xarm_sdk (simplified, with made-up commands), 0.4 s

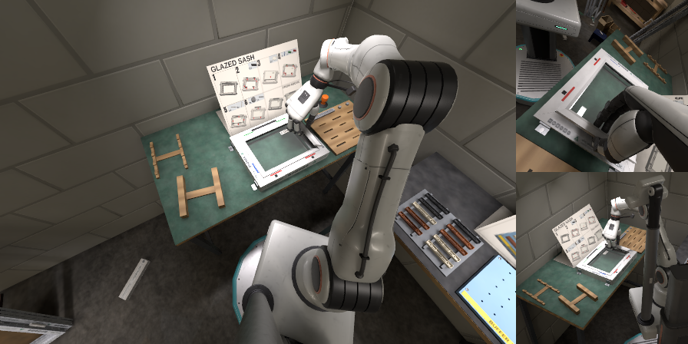R 604 167 75, 21 -18 -96, -72 64 -27, 17, tips 21 48 176, 33 86 178, 9 86 178, -15 61 79, -31 60 72. Base. Camera 4 178 698, 46 15 -87, 32 -95 0
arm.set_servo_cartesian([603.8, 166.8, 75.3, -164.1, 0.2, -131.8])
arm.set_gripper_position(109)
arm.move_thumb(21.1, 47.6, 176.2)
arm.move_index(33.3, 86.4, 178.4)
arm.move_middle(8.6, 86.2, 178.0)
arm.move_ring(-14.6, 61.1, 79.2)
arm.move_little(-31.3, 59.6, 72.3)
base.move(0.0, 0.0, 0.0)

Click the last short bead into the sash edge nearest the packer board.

arm.set_servo_cartesian([603.2, 163.9, 63.9, -163.9, -1.1, -131.8])
arm.set_gripper_position(16)
arm.move_thumb(21.1, 60.6, 172.2)
arm.move_index(32.2, 78.7, 176.2)
arm.move_middle(8.2, 78.7, 175.0)
arm.move_ring(-15.0, 61.7, 78.8)
arm.move_little(-30.4, 59.1, 72.7)
base.move(0.1, -0.1, 0.0)
